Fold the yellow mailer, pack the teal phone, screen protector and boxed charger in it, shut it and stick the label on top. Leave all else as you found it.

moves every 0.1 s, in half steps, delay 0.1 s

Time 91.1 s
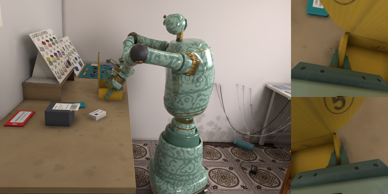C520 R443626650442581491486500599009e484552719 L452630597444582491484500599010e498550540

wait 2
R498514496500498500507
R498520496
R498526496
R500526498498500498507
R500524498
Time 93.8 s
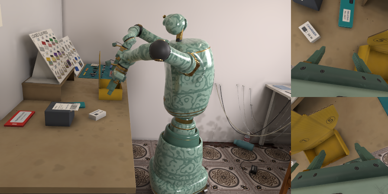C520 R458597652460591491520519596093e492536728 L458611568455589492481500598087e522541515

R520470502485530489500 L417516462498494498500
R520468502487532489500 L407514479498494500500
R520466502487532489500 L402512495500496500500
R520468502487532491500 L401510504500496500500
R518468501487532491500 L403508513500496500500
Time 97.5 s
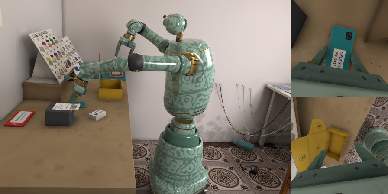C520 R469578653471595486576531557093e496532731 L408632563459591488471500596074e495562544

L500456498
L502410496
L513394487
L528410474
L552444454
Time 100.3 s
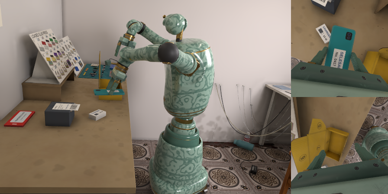C520 R469578652471595486576531557093e496532731 L462606557459591488471500596074e530541510

B507510508
B509513510
B510515512
L502498500 B512518515
B514521517
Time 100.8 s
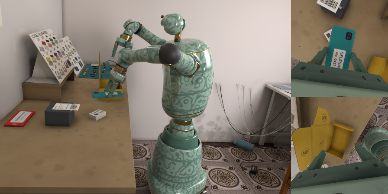C520 R465578641472595485574531560093e490532722 L461606545460591486468500595074e531541502

B516523519
B517526521
B519529523
B520530524
B521532526
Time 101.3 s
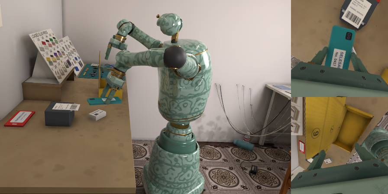C520 R457578616473595483569531566093e476532700 L461606520461591483460500592074e534541483

B522534527
B523535528
B524536529
B524536529
B524537529
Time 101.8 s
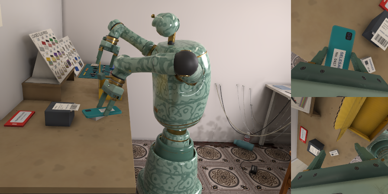C520 R449578581475595480561531573093e460532668 L464606487463591479451500587074e540541458

B524537530
B525537530
B525537530
B524537529
B523536528
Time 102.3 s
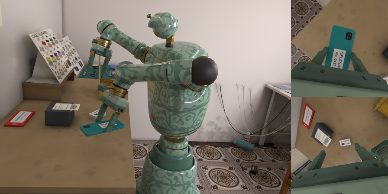C520 R445578544478595477552531579093e445532631 L471606451466591475441500581074e550541432

B522534527
B521532526
B520531525
B520530524
B518527522
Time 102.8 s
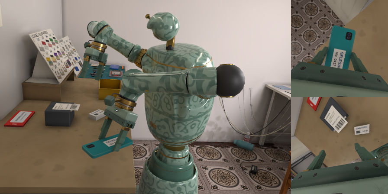C520 R446578510480595475544531584093e437532596 L480606421469591472433500574074e561541410

B516524520
B515522518
B513520515
B511517513
B510514511
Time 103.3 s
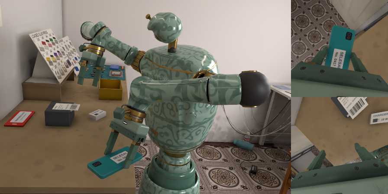C520 R448578487482595474538531587093e433532571 L489606401471591470428500569074e571541394

B508510509
B505507506
B503504504
hold
hold
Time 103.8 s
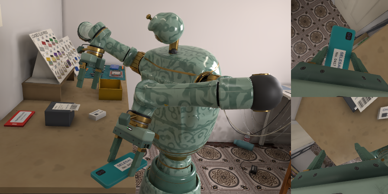C520 R449578479482595473536531588093e432532561 L492606394472591469426500567074e575541388

hold
hold
hold
R463514513500514494500 L496498520
R424526528503526488500 L491498537
R407526533503530486500 L487498545
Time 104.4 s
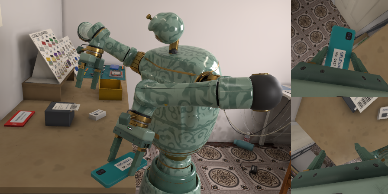C520 R446579480483595474540530586093e431533563 L492606395471591469426500567074e574541388

R408520529503532488500 L489496545
R408514525505532490500 L491496543
R406512525505532490500 L491498543
R404514527505532490500 L489498541
R406518527505532490500 L491498541
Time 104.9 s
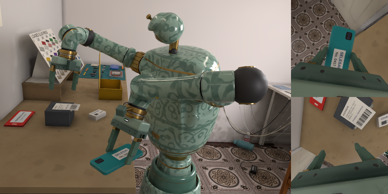C520 R420585488488598482567521571093e429540570 L489606407472590468426500567074e565538390

R410522529505532490500 L491498541
R413530531505532492500 L491498537
R417540534504532494500 L494498524
R421548534506532494500 L499498508
R427554537507530492500
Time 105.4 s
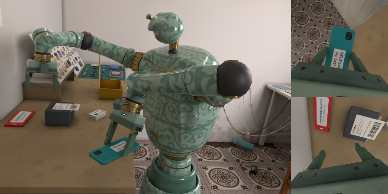C520 R395593497494599489587511548093e427544569 L486606417472591468426500567074e557536392

R433560537506530494500
R439568539508532495500
R443572538508532495500
R451572532506528496500
R462572529504522498500
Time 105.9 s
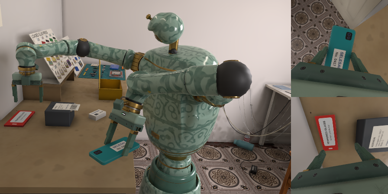C520 R376611508499600497598501521093e425553563 L486606417472591469426500567074e557536392

R479566518502514500500
R491556507502506500500
R498532500
hold
hold
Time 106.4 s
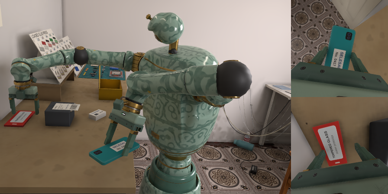C520 R370627512501600500600499509093e424562560 L486606417472591469426500567074e557536392

hold
hold
hold
R498506502
R496514504500502500500
R498516502
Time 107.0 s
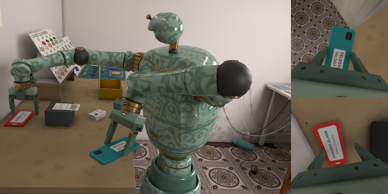C520 R370628512500600500600500509093e424562559 L486606417472591469426500567074e557536392

R500516500
R502514500
R502510502
R500506502
hold
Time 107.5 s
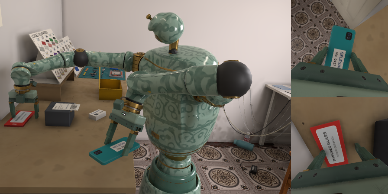C520 R370632512500600500600500508093e424565559 L486606417472591469426500567074e557536392

hold
R510504503
R522504504
R528504504
R528502504
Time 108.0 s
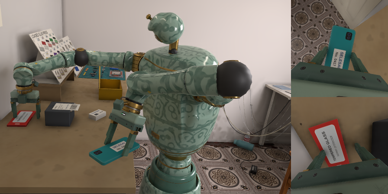C520 R372632512499600500600501508093e424564561 L486606417472591469426500567074e557536392

R520500504
R510494503
R498484502
R486476499
R476478498
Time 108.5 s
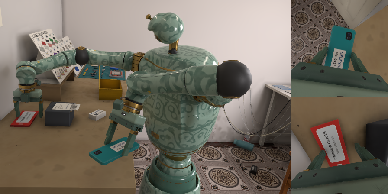C520 R374630513500600500600500508093e424563565 L486606417472591469426500567074e557536392

R472484498
R482492499
hold
hold
R500502502500494502500
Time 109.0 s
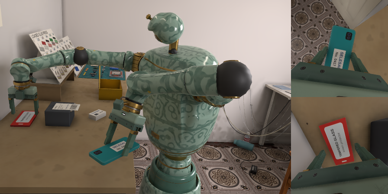C520 R370627512501600500600499508093e424562559 L486606417472591469426500567074e557536392

R500508504500490502500
R502512504500492500500
R502514502
R500516500
R500518500
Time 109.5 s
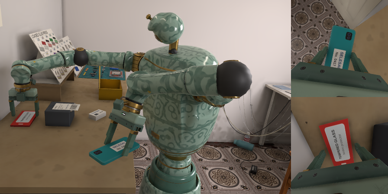C520 R370630513500600500599500514093e424563559 L486606417472591469426500567074e557536392

R502516500
R502514500
R502510502
hold
hold
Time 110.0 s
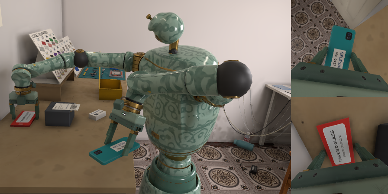C520 R370634513499600500599500514094e424566559 L486606417472591469426500567074e557536392

R500502502500500498496
hold
R502502500500500498496
hold
R504502500500500498496
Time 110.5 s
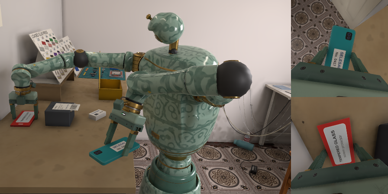C520 R369634513500600500599500514087e424566559 L486606417472591469426500567074e557536392

hold
R504502502500500498496
hold
R504502502500502498496
hold
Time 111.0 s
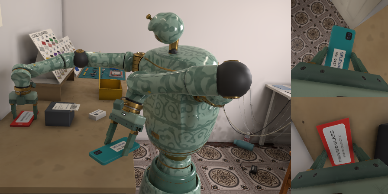C520 R369634513499600500599501514080e424566559 L486606417472591469426500567074e557536392

R504502502500500498500
hold
R504502502500500498506
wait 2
R504458502
R504414500
R510394499
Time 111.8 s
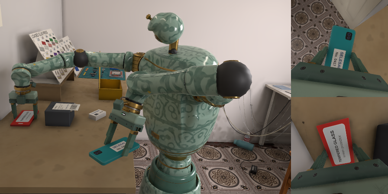C520 R369630513500600500599500514079e424564560 L486606417472591469426500567074e557536392

R522402496500498500500
R547418492500496500500
R573434486500496500500
R585444484500496500500
R592448483500494498500
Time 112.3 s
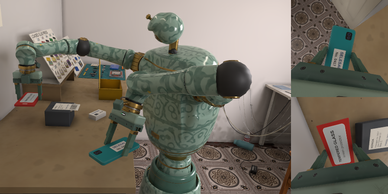C520 R379606510499600500599501516079e426550567 L486606417472591469426500567074e557536392

R594454481500494498500
R594460481500494498500
R596464481
R598466479500496498500
R600470480502494498500
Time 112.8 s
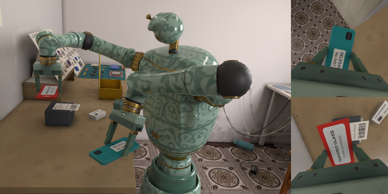C520 R405594505499600499598501520079e428544574 L486606417472591469426500567074e557536392

R600472480500494498500
R600474480500494498500
R598474479500494498500
R600476478500494498500
R600476478500494500500
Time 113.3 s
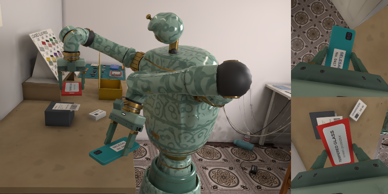C520 R431587499500600500597500526079e429539571 L486606417472591469426500567074e557536392

R598474479500494500500
R594472479500494498500e509472459
R584474482e509476459
R567478485498496498500e507486464
R541488493
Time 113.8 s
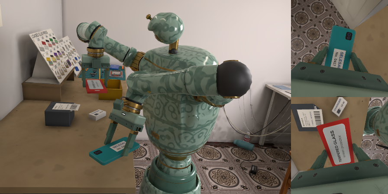C520 R457580493499600500595501530079e431533560 L486606417472591469426500567074e557536392

hold
hold
hold
hold
B498498499
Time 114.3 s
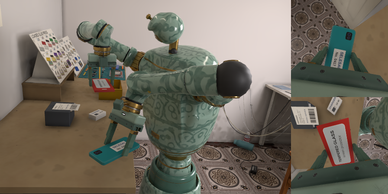C520 R462578492500600500595500532079e431532558 L486606417472591469426500567074e557536392

B496493496
B493488494
B489483491
B486478489
R502498502 B484474487
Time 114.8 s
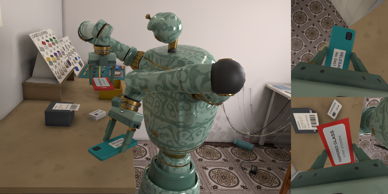C520 R461578499500600500595500530079e432532566 L484606424471591469427500569074e554536398

B481471484
B478467482
B476463481
B475460480
B473458478
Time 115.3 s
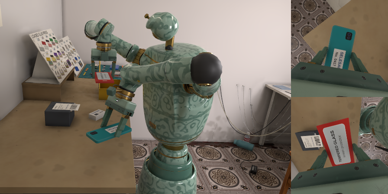C520 R459578526500600500597500524079e434532594 L477606449469591471432500573074e545536419

B471457477
B470455476
B470454476
B470454476
B470454475
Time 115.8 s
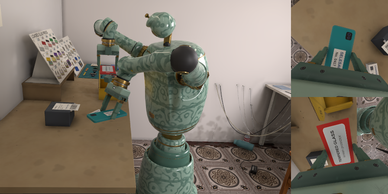C520 R458578564500600500599500515079e440532634 L470606486467591474439500579074e535536450

B470454475
B471455477
B472457478
B473460479
B475462480
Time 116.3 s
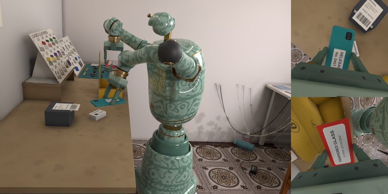C520 R461578603500600499600500506079e449532674 L466606525464591477446500584074e528536482

B477465481
B480468483
B482472485
R502500498502500500500 B485476488
B488481490
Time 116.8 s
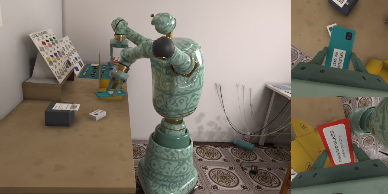C520 R466578632500600499600500499079e459532704 L465606553463591479452500588074e524536506

R500498498 B491486492
B494490495
B497495498
hold
hold
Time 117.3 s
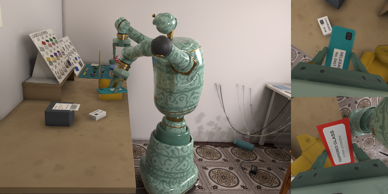C520 R469578643500600500600500496079e463532715 L465606564462591480454500589074e523536516

R487506541 L504496526502486498500
R471514586 L506492557504470496500
R472514606 L511488569504466496500
R478510605 L519486562504466496500
R480508599 L526484554504464496500
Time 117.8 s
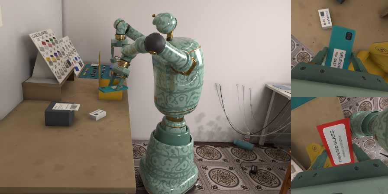C520 R464581658500600499600500496079e468536729 L467605574468592476439499579074e514534524

R473512596 L526484556504464496500
R459520593 L520486560502466496500
R445528584 L513490561500466498500
R435534569 L503494562500464498500
R427536557 L495498562500466498500
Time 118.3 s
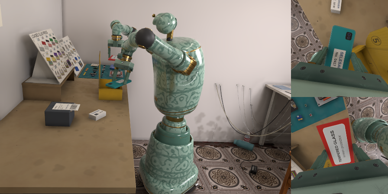C520 R454586684501600500600499496079e481545750 L473602590481593470416500554074e503531539

R433534543 L487502561500466500500
R443530532 L483506563498466502500
R467516517500500502500 L479508563496466502500
R490504505 L475510560496466502500
L473510558496466502500
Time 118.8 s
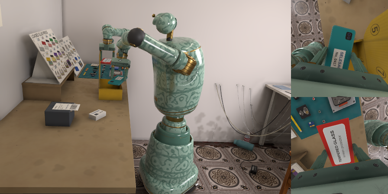C520 R439595695501600500600499496079e482549752 L469603607493593464403501522074e493533560

L469510558496466504500
L470512556494466504500
L472512550494470502500
L484506531498482502500
hold
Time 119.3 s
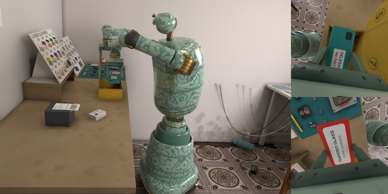C520 R438595695500600500600500496079e482549752 L461607623505591458401501489074e489539583

L500498498
hold
L498502500
L492524497
L486548497
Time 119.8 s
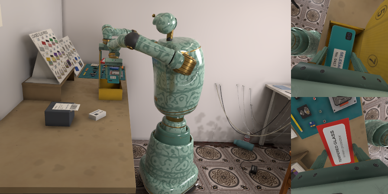C520 R438594695500600500600500496079e482549752 L460607624506591459401500487074e489540584

L488558497
L494558500
L498552500
L500546500
L502540500
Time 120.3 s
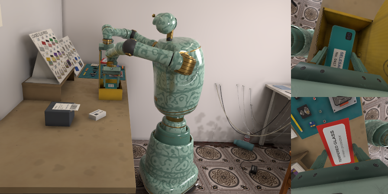C520 R438594695500600500600500496079e482549752 L457622624506591459401500487074e486550586

L502534500e496528500
L502524500e496524502
L502516500
hold
hold
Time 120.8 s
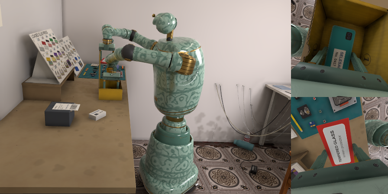C520 R438594695500600500600500496079e482549752 L457631624506591459401500487074e486557586

L500500500498500500514
hold
L500500500500500500500
hold
hold
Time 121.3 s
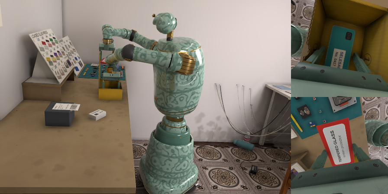C520 R438594695500600500600500496079e482549752 L457631624506591458401500487088e486557586

hold
L502494500
L502456500
L502414500
L508398499
R506500494 L516404495
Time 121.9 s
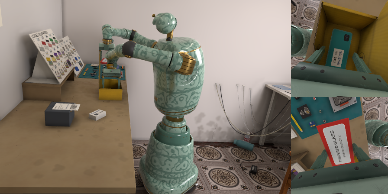C520 R438594695500600500600500496079e482549752 L457622624505591458401500487088e486550586

R529504466500498500500 L527434466504506498500
R555508434500494500500 L535468432510512495500
R563510415500494500500e472488470 L535490410513516493500e511492381
R559512410500494500500 L532502402513516493500
R549516409498494500500 L526508402512518495500
